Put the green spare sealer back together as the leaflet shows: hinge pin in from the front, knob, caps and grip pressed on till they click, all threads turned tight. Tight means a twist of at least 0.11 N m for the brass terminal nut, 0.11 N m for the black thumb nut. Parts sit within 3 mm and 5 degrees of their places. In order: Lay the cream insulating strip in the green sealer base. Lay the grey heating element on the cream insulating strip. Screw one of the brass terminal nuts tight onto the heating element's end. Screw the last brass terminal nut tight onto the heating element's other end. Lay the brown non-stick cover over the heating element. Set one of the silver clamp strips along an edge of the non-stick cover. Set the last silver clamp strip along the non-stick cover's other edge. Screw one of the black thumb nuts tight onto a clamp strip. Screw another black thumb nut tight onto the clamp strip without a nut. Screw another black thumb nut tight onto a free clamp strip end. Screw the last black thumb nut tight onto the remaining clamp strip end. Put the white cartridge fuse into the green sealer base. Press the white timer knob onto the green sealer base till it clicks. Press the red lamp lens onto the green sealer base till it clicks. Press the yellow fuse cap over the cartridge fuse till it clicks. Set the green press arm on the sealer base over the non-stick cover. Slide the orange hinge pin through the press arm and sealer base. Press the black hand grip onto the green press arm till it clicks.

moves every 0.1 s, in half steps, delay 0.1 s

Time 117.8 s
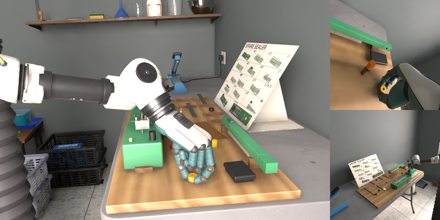C515 R511568375500600500591500458012t515532624i524559626m506559625r490541563l479539557e411503366

Rt501508498r500500497
Rm500496498r500501497l500500498
Rl500500498
Rr500501497l500500498
Rt500509498l500501498
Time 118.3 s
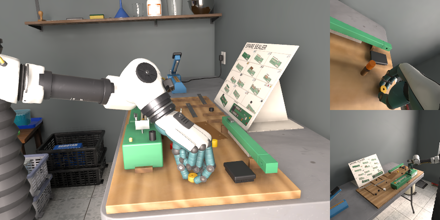C515 R511568375500600500591500458012t515532624i524558625m506559625r490541559l479540553e411503366

Ri499495499r500501498
hold
R498480501500498500500
R499460503500494500500r499501499l500501499
R495444511499480498500
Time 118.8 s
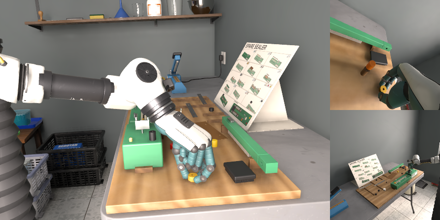C515 R511568375499600500591500458011t515532624i524558626m506559625r490542557l479541551e411503365

R489438522500462500500
R480438541500448500500
R472440558501440502500t501510497i499494498m500496498
R467450569501438502500t501511497
R466454574501436502500
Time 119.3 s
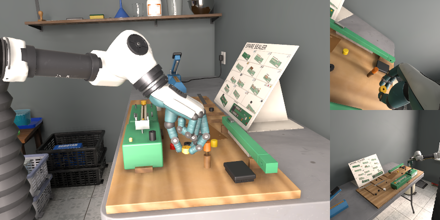C515 R508553383500600499600500490011t515532624i524558626m506559625r489543556l478542551e411492350

R465462576501436502500
R464464578501436502500
R464466578503438501500
R464466581502436499500
R464470581500436500500
